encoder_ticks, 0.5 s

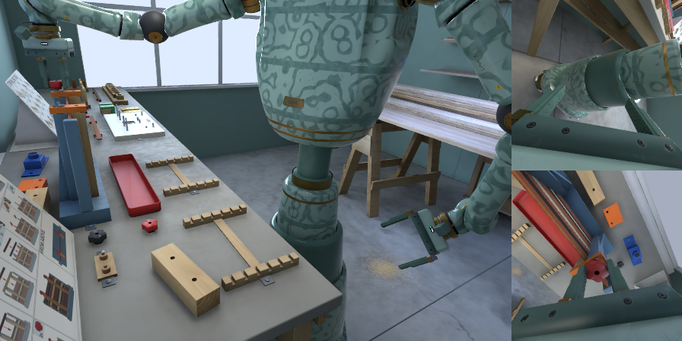R joints 51 49 -11 50 87 -131 -24, 462 -607 1107, 0 0 -100, 74 -67 0, 36. L joints 1 46 -111 58 -112 -62 38, -6 276 739, 30 -72 -62, -45 -68 58, 110. Torso joints 500. Base. Camera 814 428 1258, -72 -58 -39, -64 77 4
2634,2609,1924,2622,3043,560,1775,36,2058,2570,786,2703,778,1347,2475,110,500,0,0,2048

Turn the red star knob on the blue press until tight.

2624,2599,1960,2631,3030,538,2465,27,2057,2572,786,2706,778,1347,2473,110,499,0,0,2048
